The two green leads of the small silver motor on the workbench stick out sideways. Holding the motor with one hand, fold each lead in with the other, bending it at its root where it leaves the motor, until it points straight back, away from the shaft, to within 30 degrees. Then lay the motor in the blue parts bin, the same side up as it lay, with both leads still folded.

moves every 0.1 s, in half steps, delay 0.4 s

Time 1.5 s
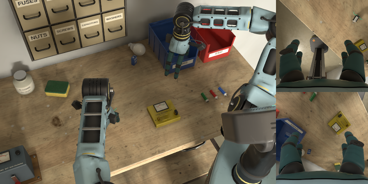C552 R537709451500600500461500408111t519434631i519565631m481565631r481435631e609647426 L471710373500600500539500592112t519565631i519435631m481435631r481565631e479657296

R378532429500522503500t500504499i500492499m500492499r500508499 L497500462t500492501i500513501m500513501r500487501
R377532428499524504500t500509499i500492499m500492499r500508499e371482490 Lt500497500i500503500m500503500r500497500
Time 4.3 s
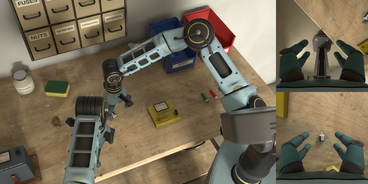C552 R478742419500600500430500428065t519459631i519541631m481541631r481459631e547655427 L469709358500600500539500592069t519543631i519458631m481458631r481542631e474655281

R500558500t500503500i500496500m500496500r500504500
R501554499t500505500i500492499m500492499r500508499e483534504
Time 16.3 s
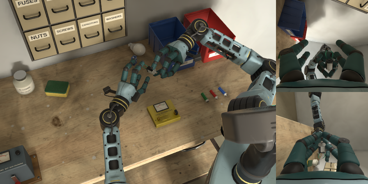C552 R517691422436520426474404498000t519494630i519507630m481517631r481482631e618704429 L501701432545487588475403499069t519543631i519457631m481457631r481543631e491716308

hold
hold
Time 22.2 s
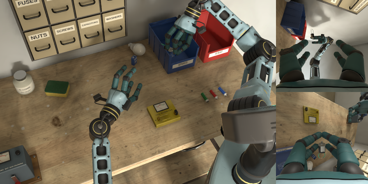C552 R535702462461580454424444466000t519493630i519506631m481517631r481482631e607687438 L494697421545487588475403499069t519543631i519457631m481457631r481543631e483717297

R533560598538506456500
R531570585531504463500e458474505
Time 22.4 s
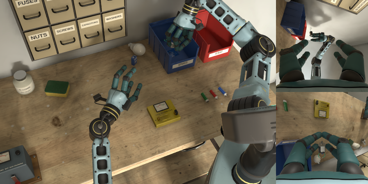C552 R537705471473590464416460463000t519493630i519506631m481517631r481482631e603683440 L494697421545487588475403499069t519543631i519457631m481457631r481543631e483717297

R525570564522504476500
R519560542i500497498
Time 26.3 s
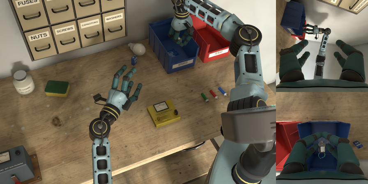C552 R547726498509599494407507463000t519493630i519506630m481517631r481482631e592675442 L494697420545487588475403499069t519543631i519457631m481457631r481543631e483717297

R503586497e480500501
R503574497e476498502
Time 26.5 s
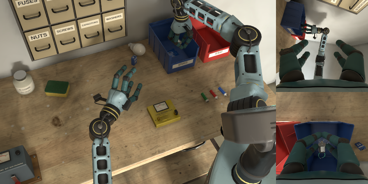C552 R547731498510599494407507463000t519493630i519506630m481517631r481482631e592676442 L494697420545487588475403499069t519543631i519457631m481457631r481543631e483717297

R503556497e476496502
R501540496e479498502
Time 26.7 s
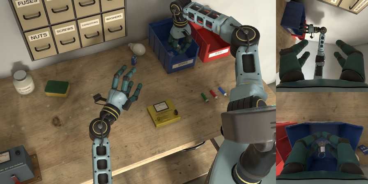C552 R547738498510599494407507463000t519493630i519506630m481517631r481482631e591676442 L494697421545487588475403499069t519543631i519457631m481457631r481543631e483717297

R501524496e483496501
R501514496e486496501
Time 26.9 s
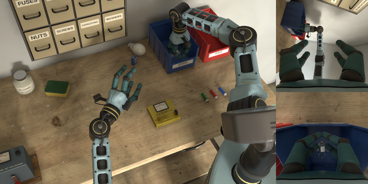C552 R547744498510599494407507463000t519493630i519506630m481517631r481482631e590677442 L494697421545487588475403499069t519543631i519457631m481457631r481543631e483717297

Rt500497500i500502500m500499499r500502499
Rt500489501i500511501m500503500r500497500
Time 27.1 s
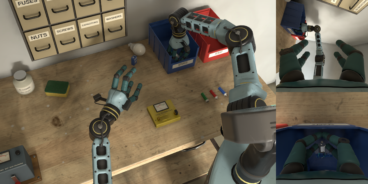C552 R547751498510599494407507463000t519493630i519506630m481517631r481482631e588677443 L494697421545487588475403499069t519543631i519457631m481457631r481543631e483717297

Rt500484501i500517501m500506501r500494500
Rt500486501m500506501
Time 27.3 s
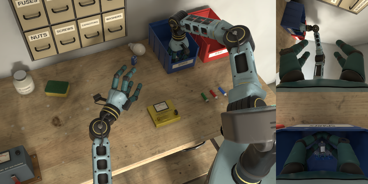C552 R547755498510599494407507463000t519493630i519506630m481517631r481482631e587676443 L494697421545487588475403499069t519543631i519457631m481457631r481543631e483717297

Rt500493500
Rm500502500
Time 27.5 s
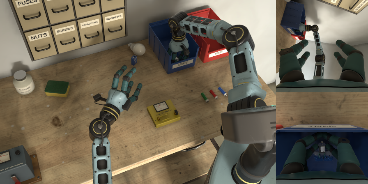C552 R547756498510599494407507463000t519493630i519507630m481517631r481482631e586676443 L494697421545487588475403499069t519543631i519457631m481457631r481543631e483717297

Ri500501500
R503494497
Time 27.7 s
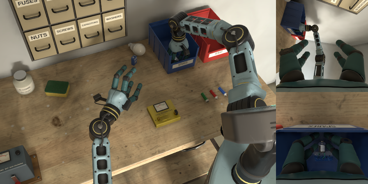C552 R547756498509599494407507463015t519484631i519515631m481519631r481480631e586676443 L494697420545487588475403499069t519543631i519457631m481457631r481543631e483717297

R503482497
R503466497
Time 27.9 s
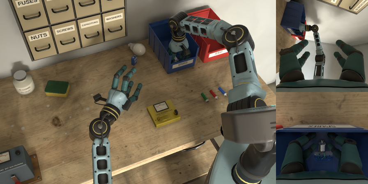C552 R547756498509599494407507463028t519477631i519521631m481522631r481477631e586676443 L494697420545487588475403499069t519543631i519457631m481457631r481543631e483717297

R503442494
R503422494
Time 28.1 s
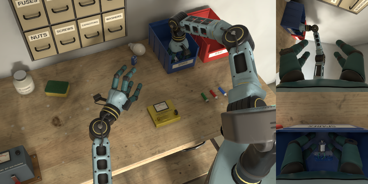C552 R547756498509599494407507463030t519477631i519523631m481523631r481477631e586676443 L494697421545487588475403499069t519543631i519457631m481457631r481543631e483717297

R503404494
R501392496
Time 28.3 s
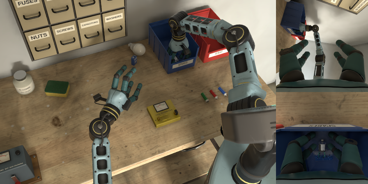C552 R547755498509599495407507463030t519477631i519523631m481523631r481477631e586676443 L494697421545487588475403499069t519543631i519457631m481457631r481543631e483717297

R503386494
R503386494
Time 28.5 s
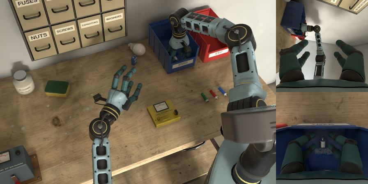C552 R547750498509599495407506463030t519477631i519523631m481523631r481476631e588675442 L494697421545487588475403499069t519543631i519457631m481457631r481543631e483717297

R503396494
R503414494e490478496
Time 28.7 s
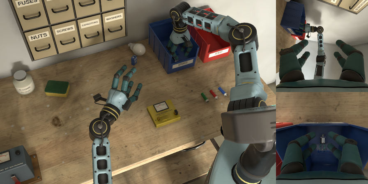C552 R547742498509599495407506463030t519477631i519523631m481523631r481476631e590673442 L494697420545487588475403499069t519543631i519457631m481457631r481543631e483717297

R503444494
hold
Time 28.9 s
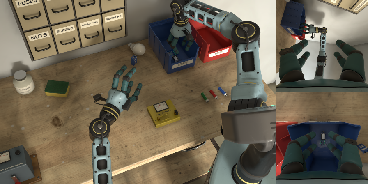C552 R547732498509599495407506463030t519477631i519523631m481523631r481476631e591671441 L494697420545487588475403499069t519543631i519457631m481457631r481543631e483717297

R503488497
hold
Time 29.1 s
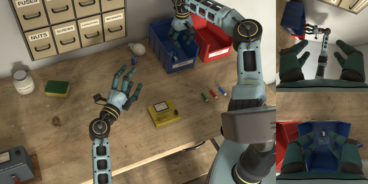C552 R547723498509599495407506463030t519477631i519523631m481523631r481476631e591669441 L494697420545487588475403499069t519543631i519457631m481457631r481543631e483717297

hold
hold
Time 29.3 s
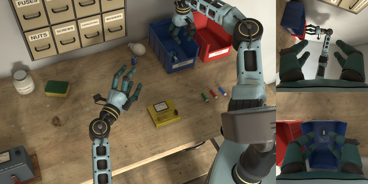C552 R547719498509599495407506463030t519477631i519523631m481523631r481476631e591667441 L494697420545487588475403499069t519543631i519457631m481457631r481543631e483717297

hold
hold
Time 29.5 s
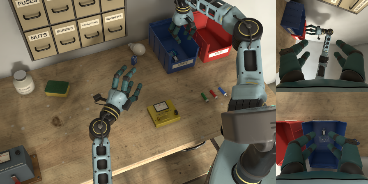C552 R547718498509599494407507463030t519477631i519523631m481523631r481476631e590667441 L494697421545487588475403499069t519543631i519457631m481457631r481543631e483717297

hold
hold
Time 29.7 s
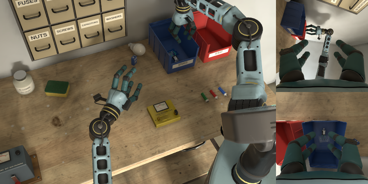C552 R547718498509599494407507463030t519477631i519523631m481523631r481476631e590667441 L494697421545487588475403499069t519543631i519457631m481457631r481543631e483717297

hold
hold
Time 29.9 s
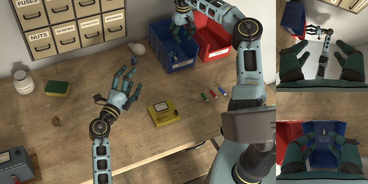C552 R547718498509599494407507463030t519477631i519523631m481523631r481476631e590667441 L494697420545487588475403499069t519543631i519457631m481457631r481543631e483717297

hold
hold
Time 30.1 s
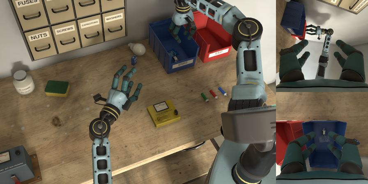C552 R547718498509599494407507463030t519477631i519523631m481523631r481476631e590667441 L494697421545487588475403499069t519543631i519457631m481457631r481543631e483717297

hold
hold
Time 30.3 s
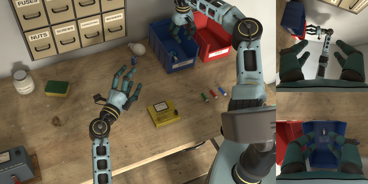C552 R547718498509599494407507463030t519477631i519523631m481523631r481476631e590667441 L494697421545487588475403499069t519543631i519457631m481457631r481543631e483717297

done
